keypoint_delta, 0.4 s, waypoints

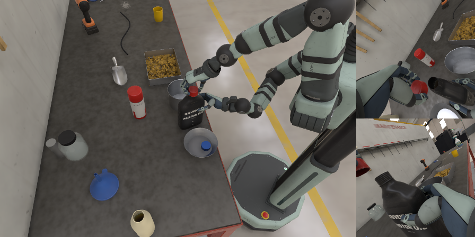R 73 784 644, -89 10 -44, -44 -1 90, 50, tips 13 9 104, 17 72 105, 4 72 105, -10 72 102. L 54 648 611, -1 100 0, 100 1 -8, 32, tips 11 -17 104, 18 -61 105, 4 -64 106, -11 -57 102. Camera 910, -1 81 59, 100 1 0

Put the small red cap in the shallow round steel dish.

R500502500493501514505502488t500538488i499477497m500486498r500494500 L512558439482499485523500516t501484496i500508499m500505499r501501499
